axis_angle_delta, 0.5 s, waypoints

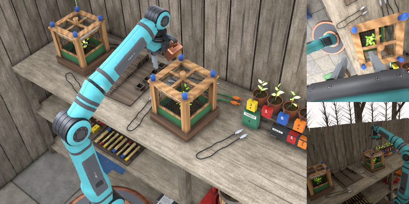R 502 -39 1260, 0 0 -100, 100 -8 0, 60. Base. Camera -481 -971 2298, 51 52 -69, 66 -75 -9

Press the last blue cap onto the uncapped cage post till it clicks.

position: -0.8 -0.2 0.3; rotation: -0.55 0.83 -0.07 0.2
base: 0.0 0.0 0.0
